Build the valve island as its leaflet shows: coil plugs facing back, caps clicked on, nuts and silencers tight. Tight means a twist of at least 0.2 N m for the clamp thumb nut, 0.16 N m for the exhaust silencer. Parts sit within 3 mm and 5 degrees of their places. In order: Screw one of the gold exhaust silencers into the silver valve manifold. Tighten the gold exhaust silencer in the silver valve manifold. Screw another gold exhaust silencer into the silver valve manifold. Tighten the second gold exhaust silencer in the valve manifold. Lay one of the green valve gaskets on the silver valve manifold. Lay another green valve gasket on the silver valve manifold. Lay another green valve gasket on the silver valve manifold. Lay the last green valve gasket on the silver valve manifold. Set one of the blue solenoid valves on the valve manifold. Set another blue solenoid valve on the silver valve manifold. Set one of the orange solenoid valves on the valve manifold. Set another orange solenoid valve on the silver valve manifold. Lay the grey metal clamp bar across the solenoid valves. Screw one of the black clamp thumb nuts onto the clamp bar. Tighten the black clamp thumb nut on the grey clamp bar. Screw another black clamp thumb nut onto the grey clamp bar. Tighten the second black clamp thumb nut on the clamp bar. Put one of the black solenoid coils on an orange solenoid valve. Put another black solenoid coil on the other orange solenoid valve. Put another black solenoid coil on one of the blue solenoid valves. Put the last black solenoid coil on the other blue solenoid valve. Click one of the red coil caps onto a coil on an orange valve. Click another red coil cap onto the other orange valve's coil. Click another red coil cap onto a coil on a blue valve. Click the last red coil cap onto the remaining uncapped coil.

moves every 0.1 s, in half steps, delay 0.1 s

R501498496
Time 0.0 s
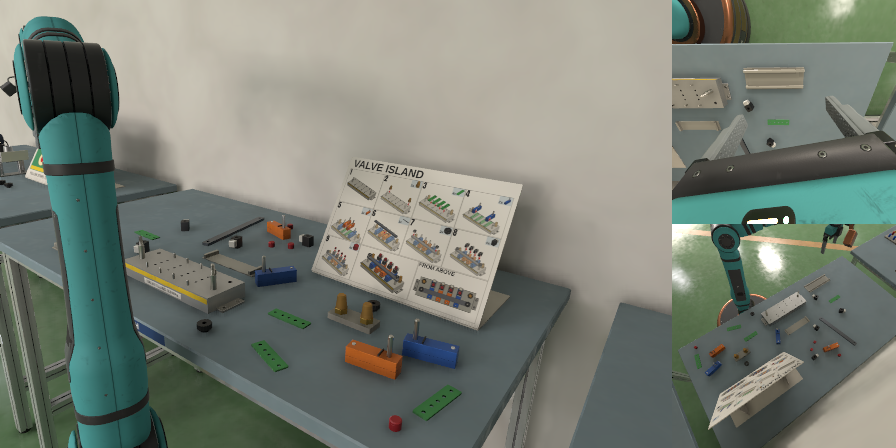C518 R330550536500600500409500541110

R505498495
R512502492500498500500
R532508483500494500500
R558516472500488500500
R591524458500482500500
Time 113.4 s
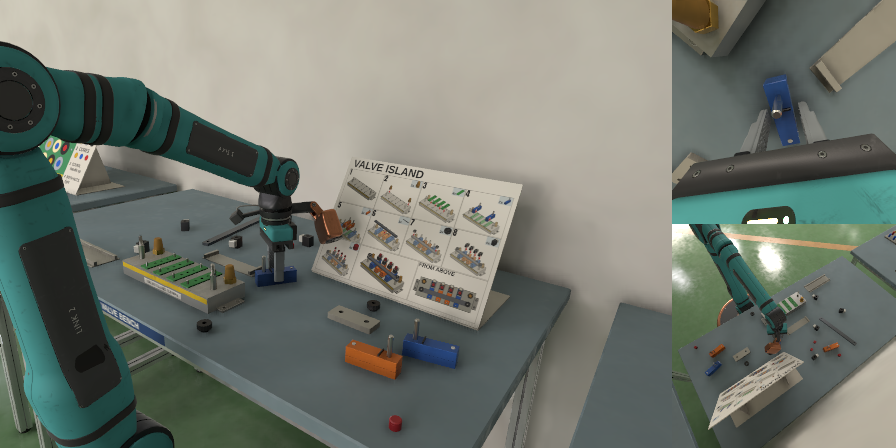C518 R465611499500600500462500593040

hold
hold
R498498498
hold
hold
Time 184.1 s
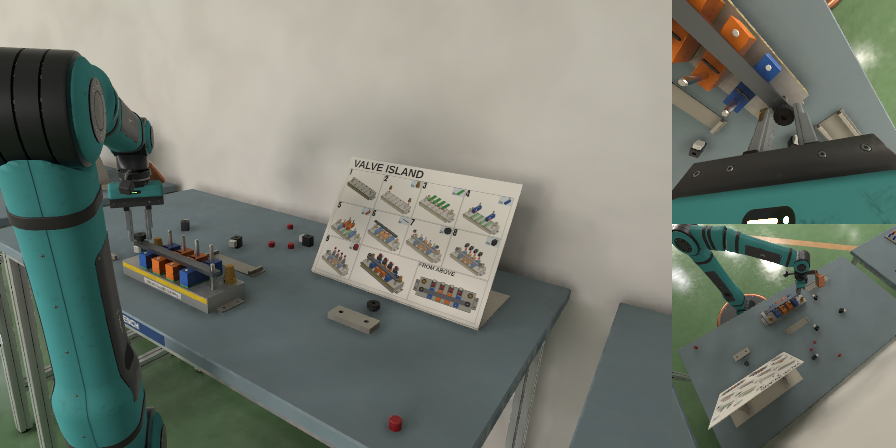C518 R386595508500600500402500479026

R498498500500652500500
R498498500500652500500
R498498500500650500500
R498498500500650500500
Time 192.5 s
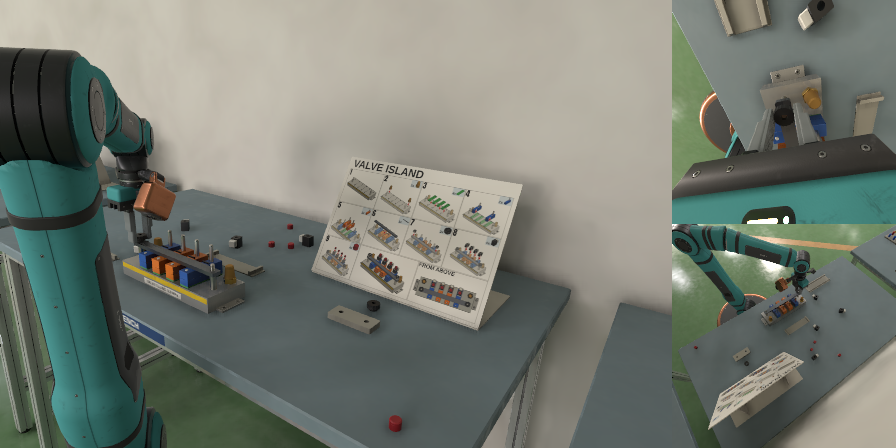C518 R385595508500600500573500569027

R498498498500570500500
hold
R498498498500514500500
hold
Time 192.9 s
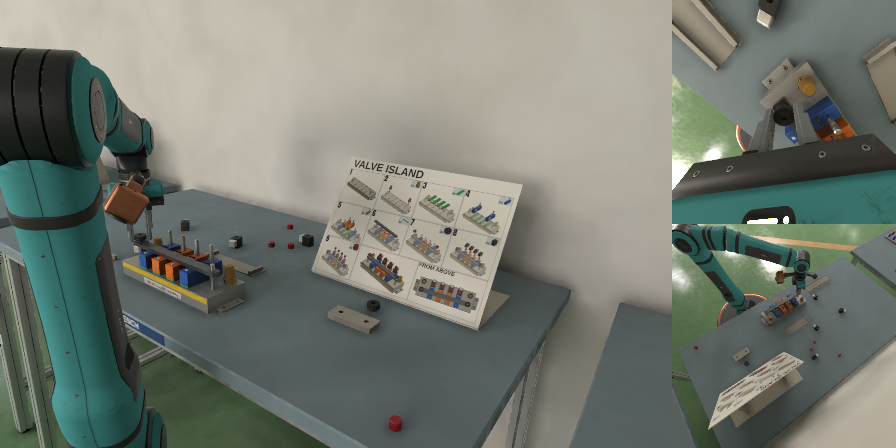C518 R386595508500600500590500543027

hold
hold
R498498498500482500510
R498498498500460500508
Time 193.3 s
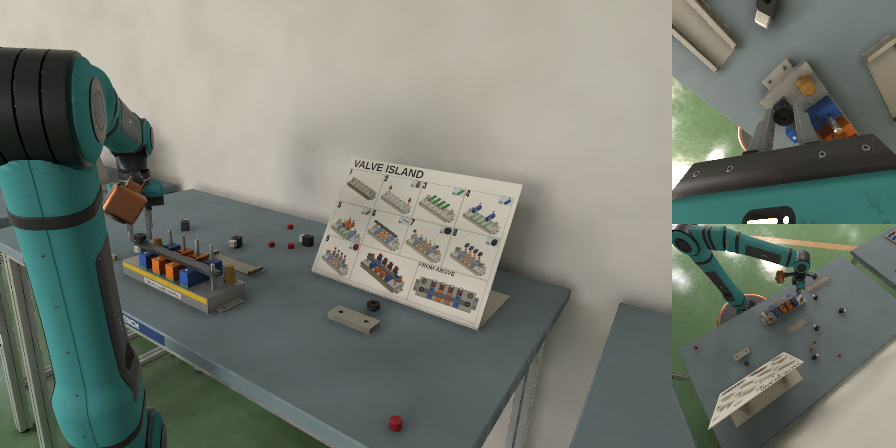C518 R385595508500600500590500544037

R500498498500422500500
R500498498500390500500
R500498498500364500500
R500498498500354500500
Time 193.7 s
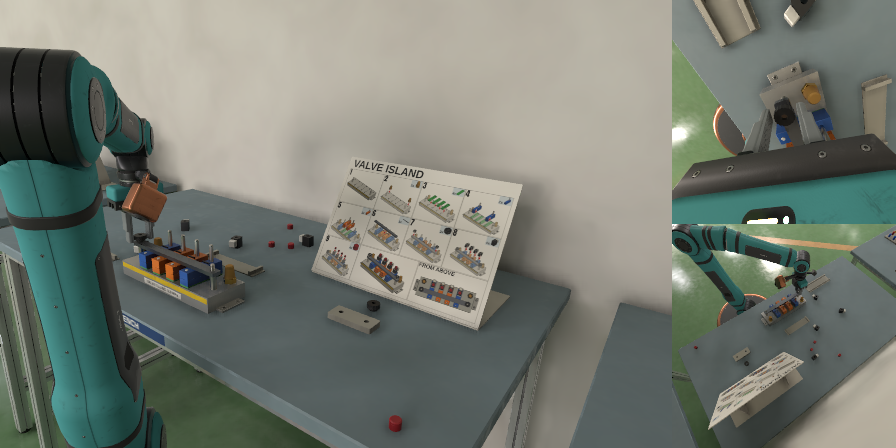C518 R385595508500600500556500583035

R500498498500350500500
R500498498500350500500
R500498498502350500500
R500498498502350500500
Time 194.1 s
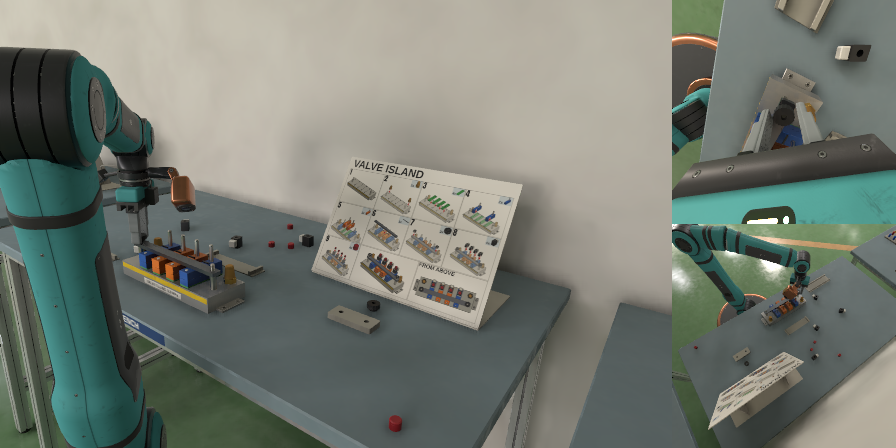C518 R385595508500600499477501597035

R500498498502350500500
R498498498502350500500
R498498500502350500500
R500498498502350500500
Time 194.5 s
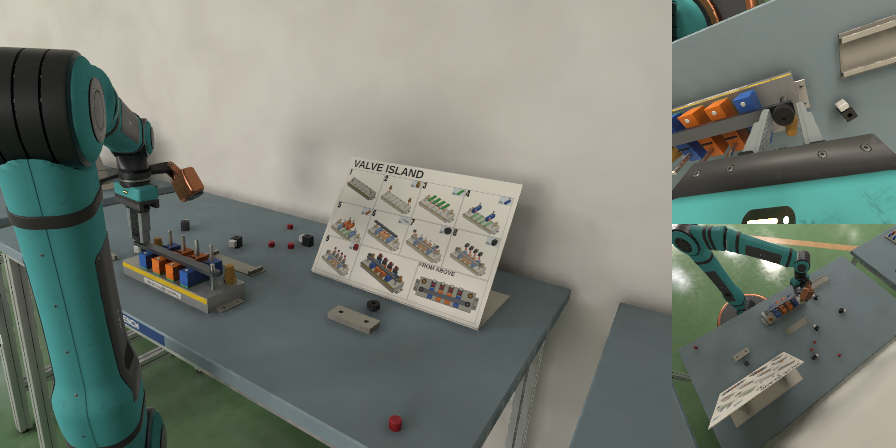C518 R385595508500600500412500548035

R500498498502350500500
R500498498500350500500
R500498498500350500500
R500498498500350500500
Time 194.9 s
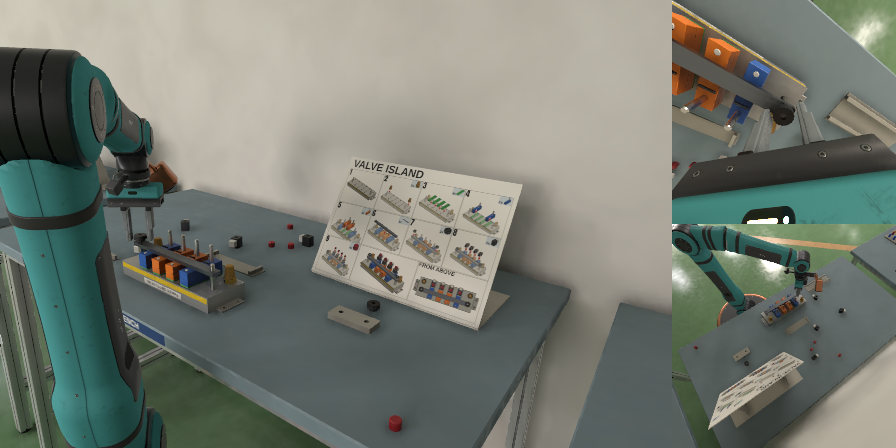C518 R385595508500600500406500467035

R500498498500350500500
R500498498500352502500
R500498498500352502500
R500498498500350502500
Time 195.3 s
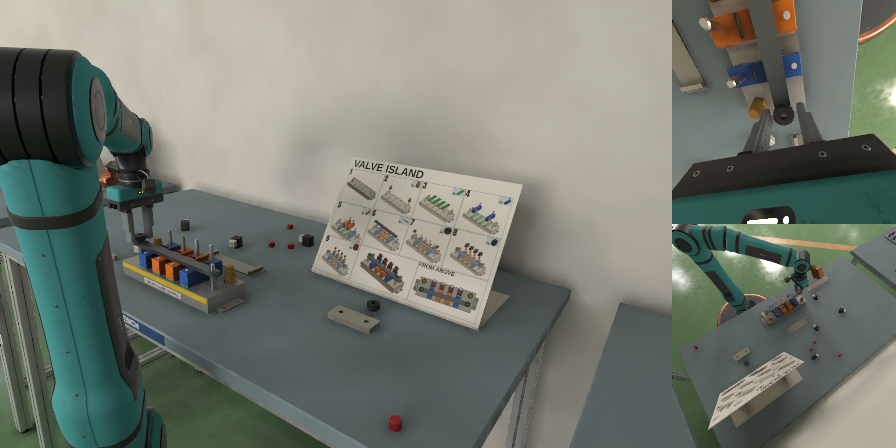C518 R385595508500600500461500408035

R500498498500350500500
R498498498500350500500
R498498500500350500500
R500498500500350500500
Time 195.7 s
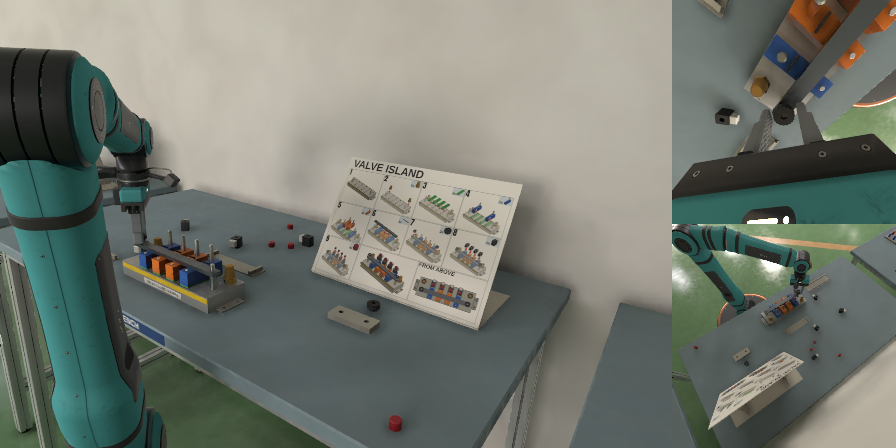C518 R385595508500600500542500409035

R500498500500350500500
R500498498500352500500
R500498498498366500500
R500498498498384500500
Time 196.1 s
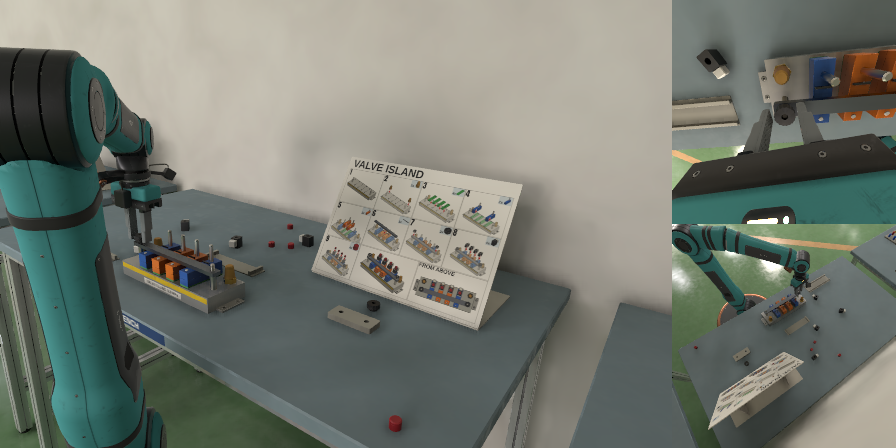C518 R385595508500600500595501469035

R500498498500422498500
R498498498500462500480
R498498498500506500500
R500498498500542500500
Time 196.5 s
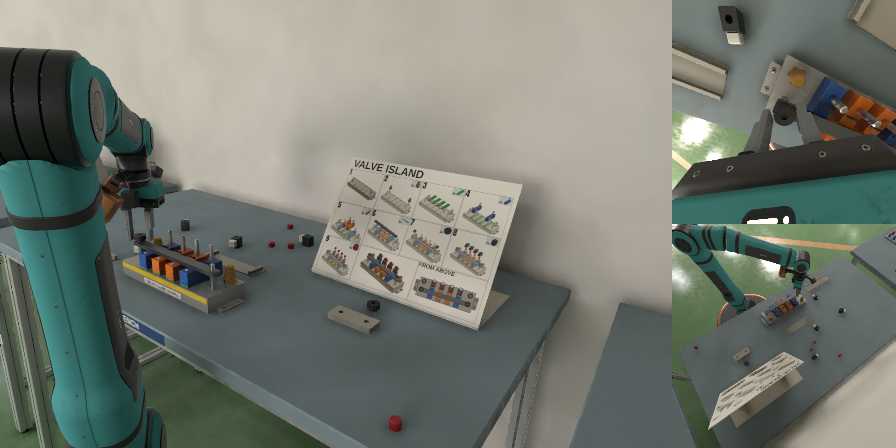C518 R386595508500600500600500500027

R498498498500582500500
R498498498500616500500
R498498498500638500500
R498498498500648500500
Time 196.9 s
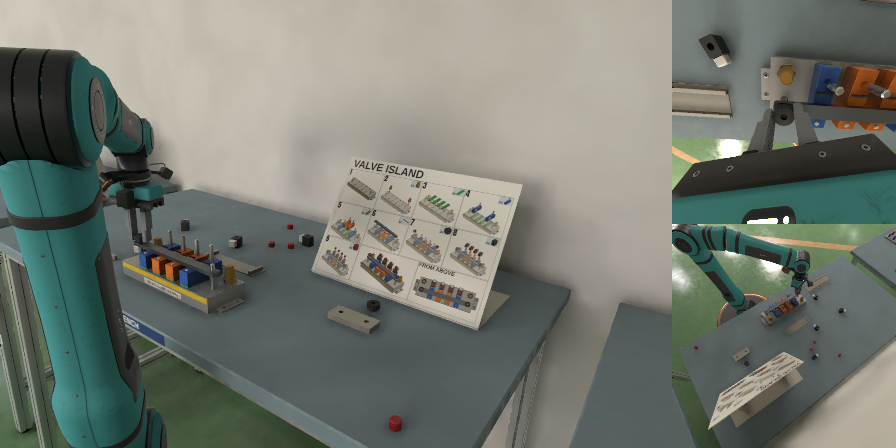C518 R386595508500600500586500449027

R498498498500650500500
R498498498500650500500
R498498498500650500500
R498498498500650500500
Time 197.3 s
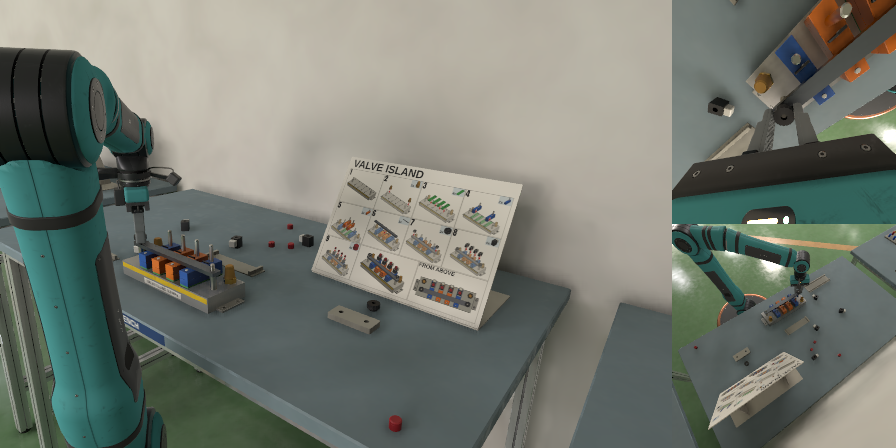C518 R386595508500600500521500402027

R498498500500652500500
R498498500500652500500
R498498500500652500500
R498498500500650500500
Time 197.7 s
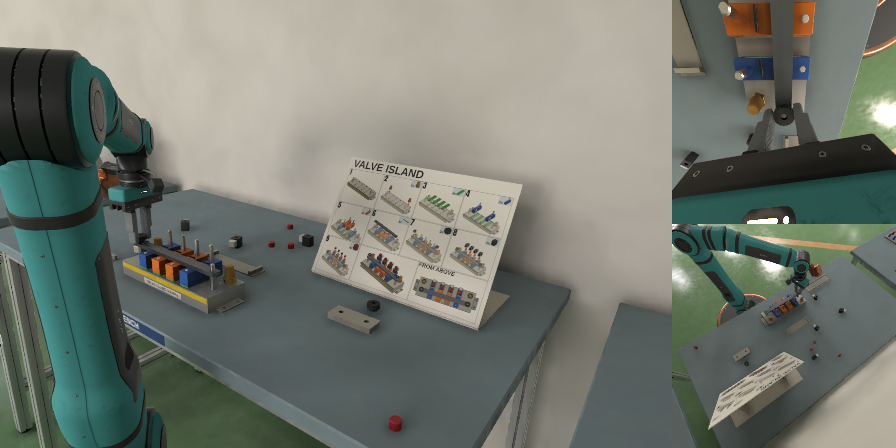C518 R386595508500600500441500419027

R498498500500650500500
R498498500500650500500
R498500500500650500500
R498500500500650500500
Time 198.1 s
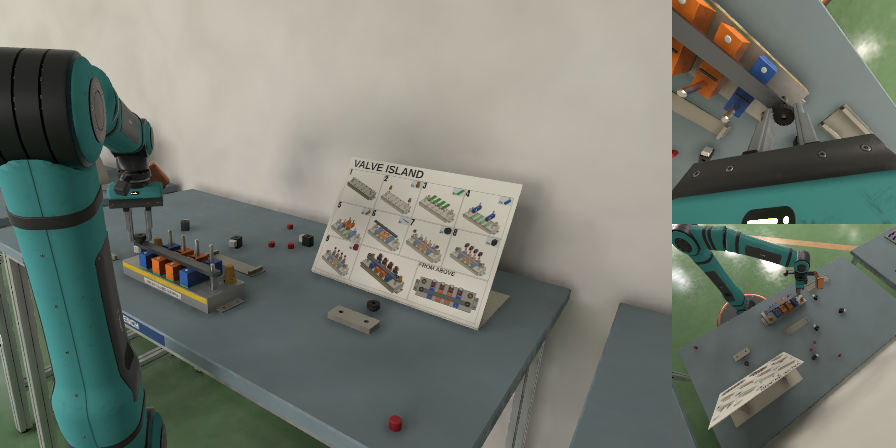C518 R386595508500600500401500489027

R498500500500650500500
R498500500500652500500
R498500500500652500500
R498500500500652500500
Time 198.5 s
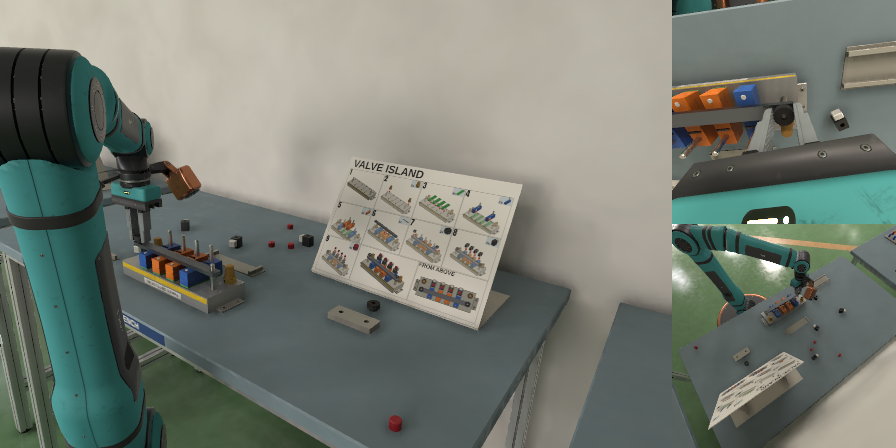C518 R386595508500600500425500567027

R498500500500650500500
R498500500500650500500
R498500500500650500500
R498500500500650500500
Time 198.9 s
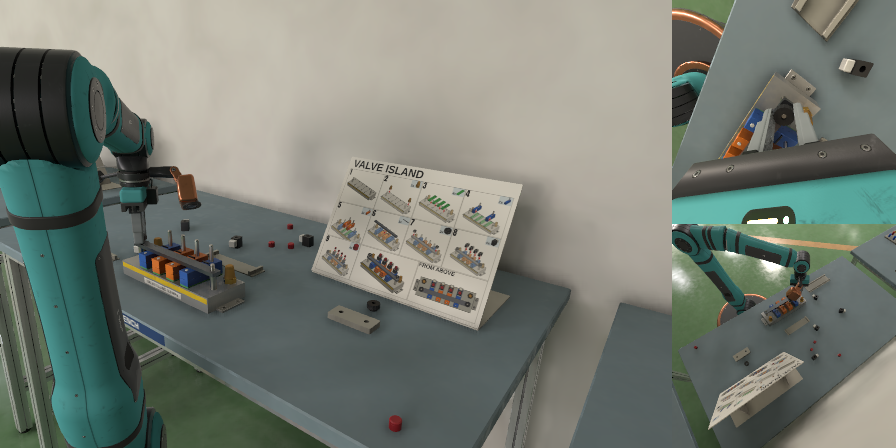C518 R386595508500600500499500600027

R498500500500650500500
R498500500500648500500
R498500498500632500500
R498500498500610500500
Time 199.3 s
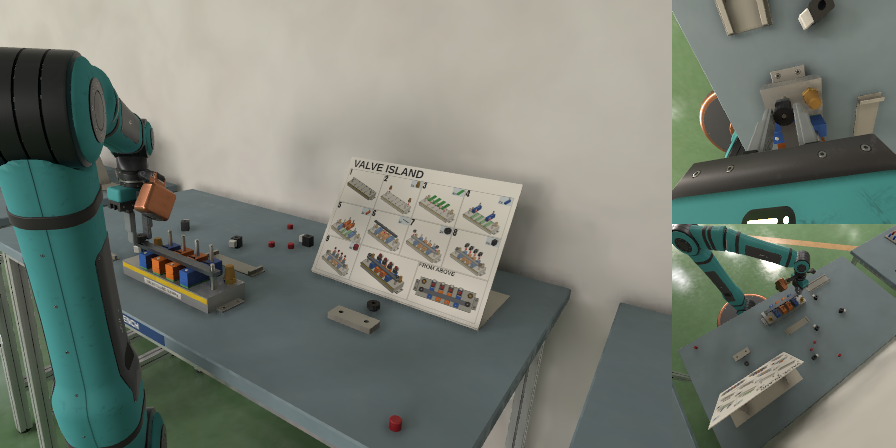C518 R386595508500600500572500569027

R498498498500572500500
hold
hold
hold
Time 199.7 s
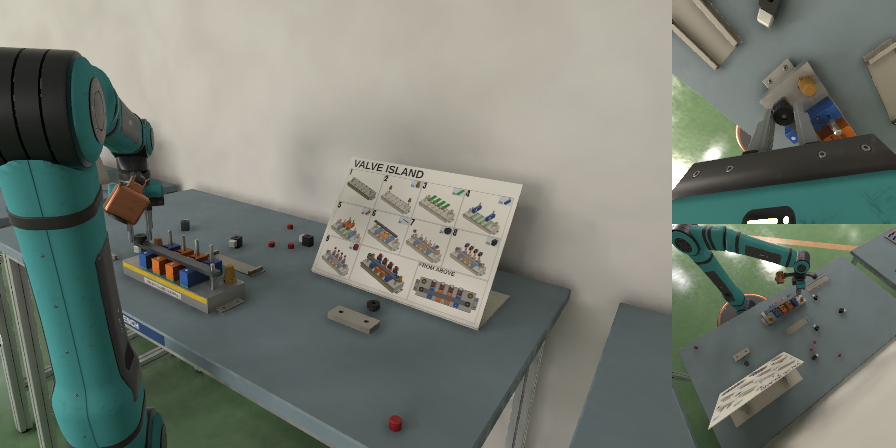C518 R386595508500600500590500544027

R498498498500502500500
hold
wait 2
R498498498500484500510
R498498498500462500508
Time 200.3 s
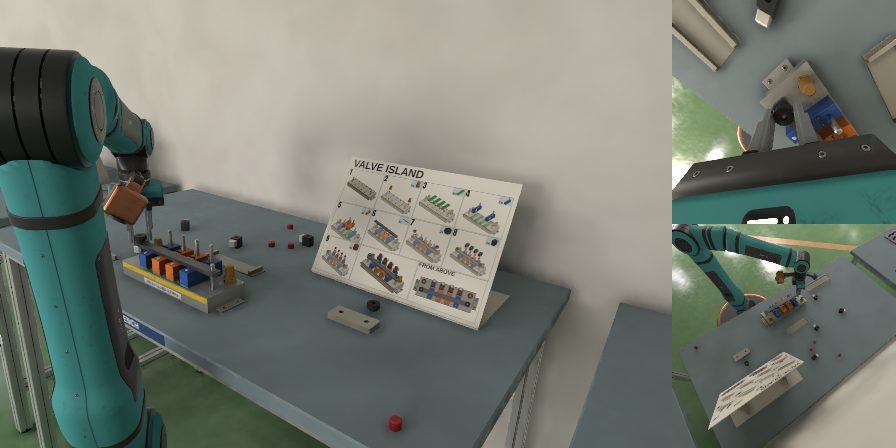C518 R386595508500600500590500543027

R498498498500424500500
R500498500500390500500
R500498500500364500500
R500498498500354500500
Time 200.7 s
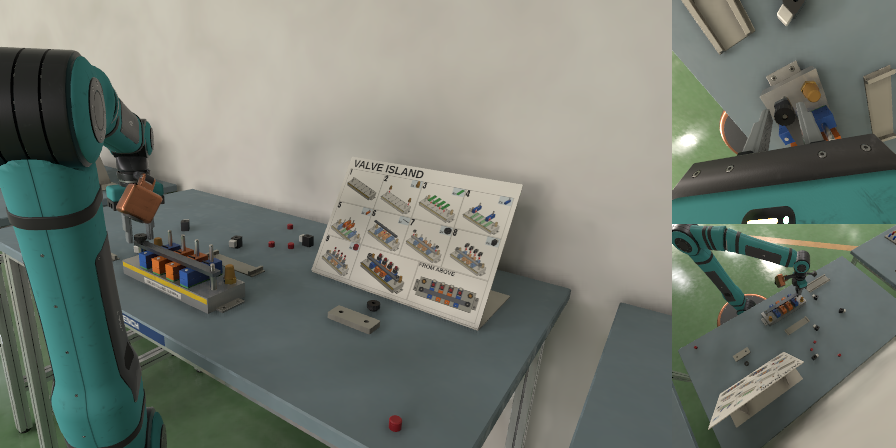C518 R385595508500600500564500577035

R500500498502350500500
R500498498502350500500
R500498498502350498500
R500498498502350498500
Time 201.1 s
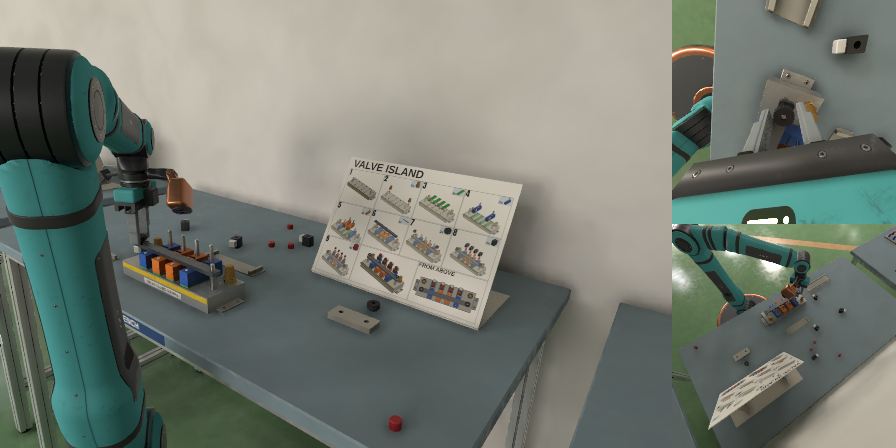C518 R385595508499600500487500599035

R500498498502350498500
R500498498500350500500
R500498498500352500500
R498498498500352500500
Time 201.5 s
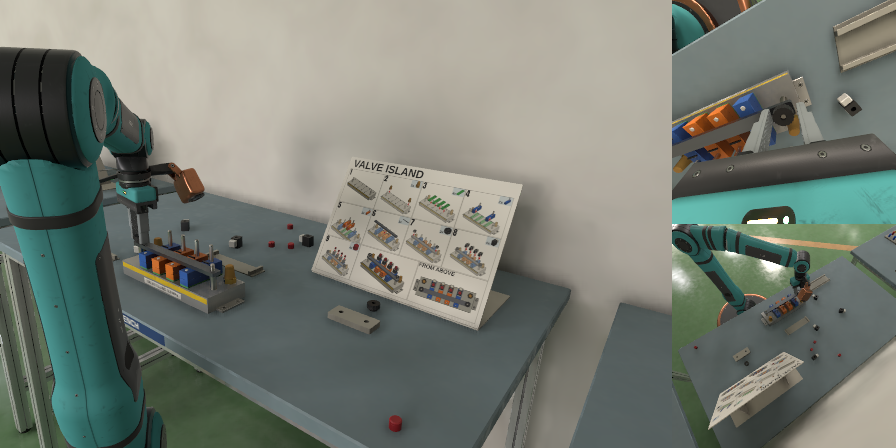C518 R385595508500600500418500557035

R498498498500350500500
R498498498500350500500
R500498498500350502500
R500498498500354502500
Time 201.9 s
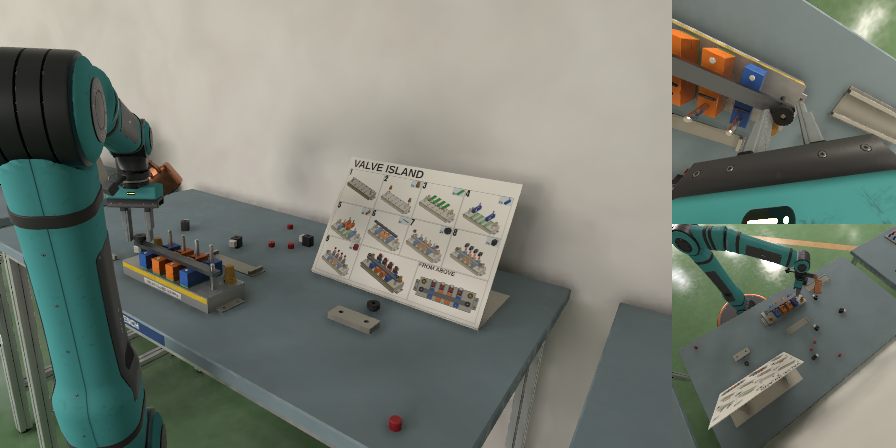C518 R385595508501600500403501477035

R500498498500366502500
R500498498502384502500
R500498498500422500500
R500498498500462500480
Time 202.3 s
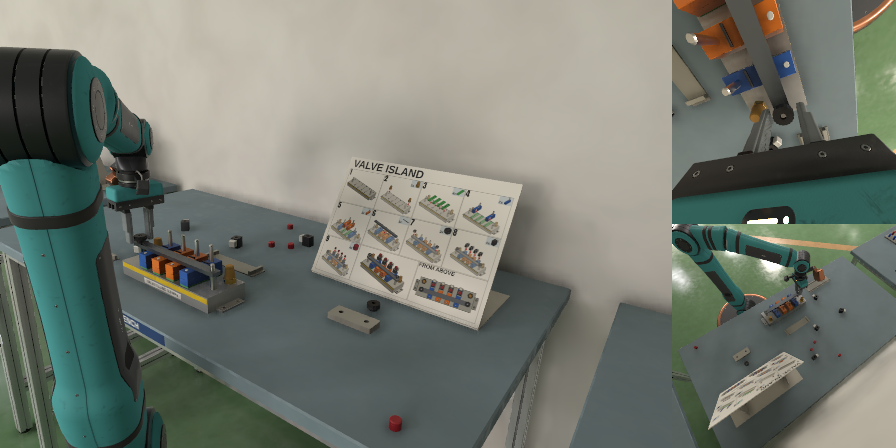C518 R385595508500600500443500418035

R500498498500502500500
R500498498500534500500
R500498498500568500500
R500498498500594500500
